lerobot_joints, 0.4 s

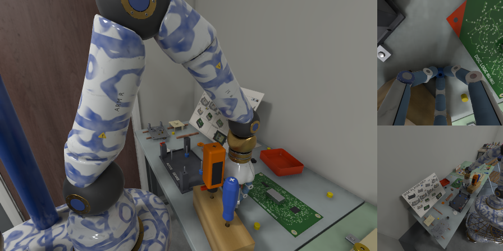R joints 46 15 31 128 -12 39 72, 389 -108 17, 1 0 -100, 19 -98 0, 12, tips 0 -14 147, 13 8 146, -11 7 147. Torso joints 467. Base. Camera 36 -347 437, 56 73 -40, 79 -61 0
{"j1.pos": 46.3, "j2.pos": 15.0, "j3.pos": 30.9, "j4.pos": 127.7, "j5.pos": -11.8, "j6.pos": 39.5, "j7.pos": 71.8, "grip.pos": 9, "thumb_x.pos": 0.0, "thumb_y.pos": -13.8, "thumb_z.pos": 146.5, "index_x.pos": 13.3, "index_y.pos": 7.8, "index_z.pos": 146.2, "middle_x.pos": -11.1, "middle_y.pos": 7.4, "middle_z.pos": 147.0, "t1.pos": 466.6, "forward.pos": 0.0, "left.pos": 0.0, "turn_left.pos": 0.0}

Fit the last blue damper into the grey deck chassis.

{"j1.pos": 48.0, "j2.pos": 10.0, "j3.pos": 32.2, "j4.pos": 125.4, "j5.pos": -7.2, "j6.pos": 45.9, "j7.pos": 67.7, "grip.pos": 0, "thumb_x.pos": 0.0, "thumb_y.pos": -7.1, "thumb_z.pos": 143.4, "index_x.pos": 6.6, "index_y.pos": 4.1, "index_z.pos": 143.0, "middle_x.pos": -2.7, "middle_y.pos": 1.6, "middle_z.pos": 142.4, "t1.pos": 466.7, "forward.pos": 0.0, "left.pos": -0.2, "turn_left.pos": 0.0}
